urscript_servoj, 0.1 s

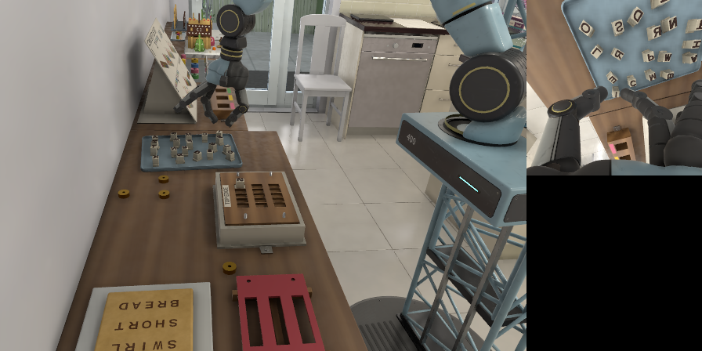R joints 53 35 13 109 -9 31 -15, 552 -438 86, 12 -3 -99, 93 -35 12, 21, tips 0 -24 176, 30 124 157, 0 21 177, -30 124 157. Torso joints 531. Base. Camera 728 715 545, -23 -84 -48, -97 23 7
servoj([0.9276, 0.6172, 0.2275, 1.8994, -0.1525, 0.5336, -0.2655])
rq_move(220)
set_thumb([0.000, -0.024, 0.176])
set_index([0.030, 0.124, 0.157])
set_middle([0.000, 0.021, 0.177])
set_ring([-0.030, 0.124, 0.157])
set_torso([0.531])
set_base([0.000, 0.000, 0.0000])

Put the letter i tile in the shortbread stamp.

servoj([0.9444, 0.6732, 0.2113, 1.8490, -0.1558, 0.5241, -0.2772])
set_base([0.000, 0.000, 0.0001])
